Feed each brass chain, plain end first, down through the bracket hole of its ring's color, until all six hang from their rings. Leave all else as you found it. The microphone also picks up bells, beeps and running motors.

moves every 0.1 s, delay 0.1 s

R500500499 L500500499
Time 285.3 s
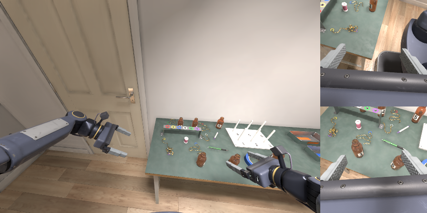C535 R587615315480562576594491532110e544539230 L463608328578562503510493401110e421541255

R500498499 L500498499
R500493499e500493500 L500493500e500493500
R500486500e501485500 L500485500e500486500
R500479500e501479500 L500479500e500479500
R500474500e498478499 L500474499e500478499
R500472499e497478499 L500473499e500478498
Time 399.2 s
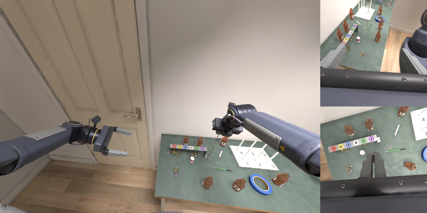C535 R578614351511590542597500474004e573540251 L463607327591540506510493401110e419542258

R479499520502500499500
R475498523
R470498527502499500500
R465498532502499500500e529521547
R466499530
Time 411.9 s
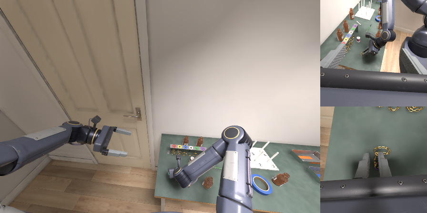C535 R526698341495584554599500510016e586597327 L465606328591540506510493401110e420541259

hold
R501506500
R501512500501501501500
R501516499
R500516499
R500512499
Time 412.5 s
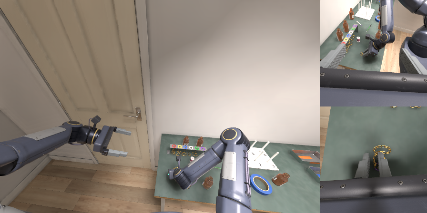C535 R526703341494584554600501509016e586604329 L465606328591540506510493401110e420541259

R500507499
R501502499
hold
hold
R500500500500500500484
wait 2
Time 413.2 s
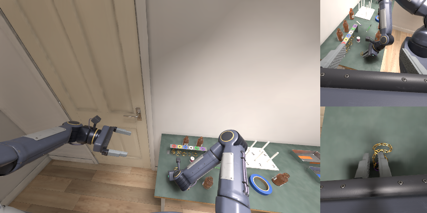C535 R527706341495584554600500509016e586606329 L465606328591540506510493401110e420541259

hold
hold
hold
R500499499
R500492499
R500482499
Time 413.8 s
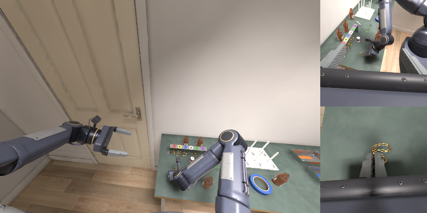C535 R525706340494584554600500510004e584606328 L463607327591540506510493401110e419542257

R500469499
R500459499499500500500
R500453500498500499500
R500450500497500499500e502443471
R500452499497500500500e502446466
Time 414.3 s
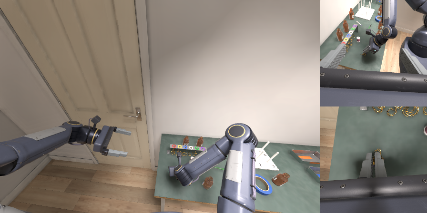C535 R527687341495585553600500509004e586582320 L465606328591540506510493401110e420541259

R500458499497500500500e501452465
R500464499497500500500e499461468
R500466500
R500467500498500500500
R500465500497500500500
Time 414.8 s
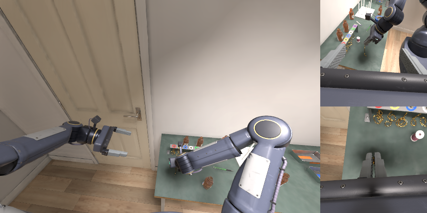C535 R525667340495587549600500510004e585562302 L463607327591540506510493401110e419542257

R501458499497500499500
R501452499497500499500e501474455
R500451499496500500500e502480457
R500456499496500500500e501485464
R500464499497500500500
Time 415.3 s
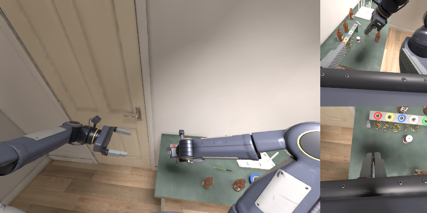C535 R525645340495590544600500510004e585549280 L463607327591540506510493401110e419542257

R500475499498500500500
R500487499
hold
hold
hold
